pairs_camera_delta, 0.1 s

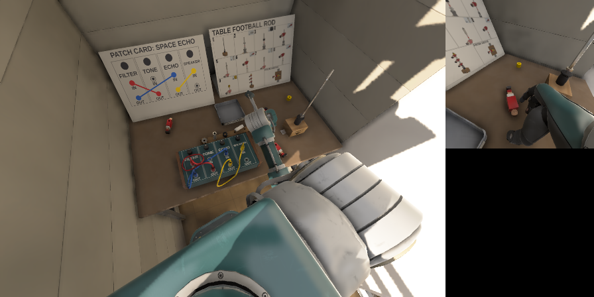R 178 -139 776, -17 5 98, 92 -35 18, 44, tips 14 7 125, 15 87 126, 7 44 74, -10 40 66, -21 39 59. Head -30 63. Camera 1398, 0 -45 -89

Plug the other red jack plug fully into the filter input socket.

position x=+5 y=-8 z=-12 rotation rx=+0.9 ry=-2.3 rz=-3.3 grip=+22 thumb thumb_x=+0 thumb_y=-17 thumb_z=-1 index index_x=+0 index_y=+16 index_z=-1 middle middle_x=+0 middle_y=+0 middle_z=+0 ring ring_x=+0 ring_y=+0 ring_z=+0 little little_x=+0 little_y=+0 little_z=+0
